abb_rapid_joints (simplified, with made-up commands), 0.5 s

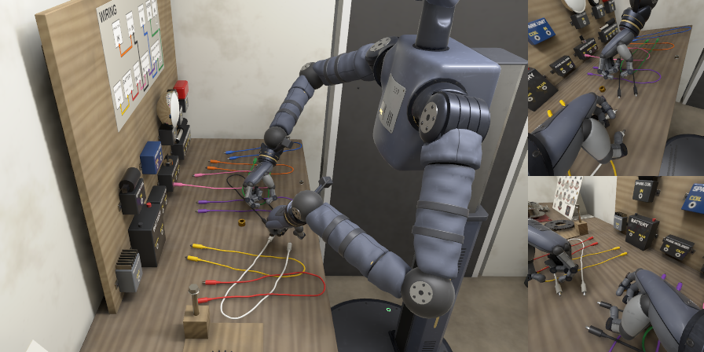R joints 55 52 -94 110 54 -22 50, 428 -76 47, -24 46 -86, 89 47 0, 11, tips 17 28 106, 17 65 108, 7 43 74, -10 40 66, -21 39 59. L joints 11 37 -43 121 46 -60 14, 359 50 48, -23 -25 -94, -74 67 1, 15, tips 17 -25 107, 17 -68 108, 6 -43 74, -10 -40 66, -21 -39 59. Torso joints 753. Base. Camera 466 983 781, -3 -86 -51, -100 3 1
T_ROB_R: MoveAbsJ [55.0,52.3,-93.5,109.5,53.7,-22.3,49.9], v10, fine, tool0;
T_ROB_R: g_MoveTo 10.9;
T_ROB_R: Set_thumb [17.0,28.3,106.4];
T_ROB_R: Set_index [17.4,65.4,108.0];
T_ROB_R: Set_middle [6.7,43.0,74.0];
T_ROB_R: Set_ring [-9.8,40.1,66.1];
T_ROB_R: Set_little [-21.1,38.7,59.4];
T_ROB_L: MoveAbsJ [10.9,37.3,-42.7,120.6,46.3,-60.2,14.2], v10, fine, tool0;
T_ROB_L: g_MoveTo 15.1;
T_ROB_L: Set_thumb [17.3,-25.4,106.7];
T_ROB_L: Set_index [17.1,-67.9,108.0];
T_ROB_L: Set_middle [6.4,-43.1,74.0];
T_ROB_L: Set_ring [-9.6,-40.3,65.6];
T_ROB_L: Set_little [-21.0,-39.4,59.4];
Set_torso [753.0];
Set_base [0.0,0.0,0.0];

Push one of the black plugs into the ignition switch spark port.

T_ROB_R: MoveAbsJ [49.9,47.2,-92.9,103.4,49.3,-20.0,50.5], v100, fine, tool0;
T_ROB_R: g_MoveTo 11.3;
T_ROB_R: Set_thumb [16.9,28.2,106.4];
T_ROB_R: Set_index [17.2,65.6,107.8];
T_ROB_R: Set_middle [6.7,43.1,74.2];
T_ROB_R: Set_ring [-9.8,40.1,66.3];
T_ROB_R: Set_little [-20.9,38.7,59.4];
T_ROB_L: Set_thumb [17.9,-25.2,106.8];
T_ROB_L: Set_index [16.7,-68.5,108.1];
T_ROB_L: Set_middle [6.4,-43.6,73.3];
T_ROB_L: Set_little [-20.8,-39.4,59.5];
Set_base [0.1,0.0,0.0];
